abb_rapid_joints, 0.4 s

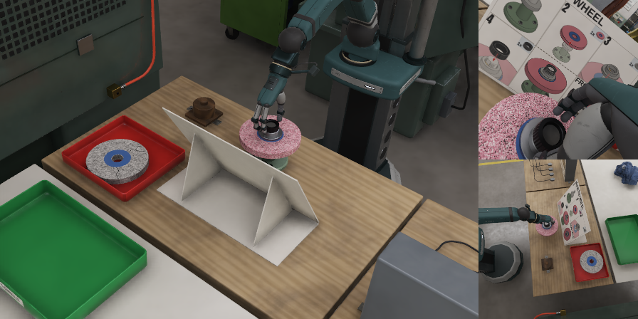R joints -3 29 77 36 11, 727 51 141, 1 12 -99, 99 -11 0, 58, tips 15 11 124, 21 83 126, 4 83 125. Torso joints 471. Base. Camera 1902 752 1180, -62 -43 -65, -59 81 4
MoveAbsJ [-2.6,29.4,77.2,35.8,11.3], vmax, fine, tool0;
g_MoveTo 57.7;
Set_thumb [14.8,10.7,124.4];
Set_index [21.0,83.4,125.8];
Set_middle [4.0,83.4,125.4];
Set_torso [471.1];
Set_base [0.0,0.0,0.0];

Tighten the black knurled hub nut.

MoveAbsJ [-2.8,25.4,72.0,45.2,10.1], vmax, fine, tool0;
g_MoveTo 84.1;
Set_thumb [14.6,-3.2,124.3];
Set_index [21.0,96.0,125.6];
Set_middle [4.0,96.2,125.2];
Set_base [0.1,0.0,0.0];
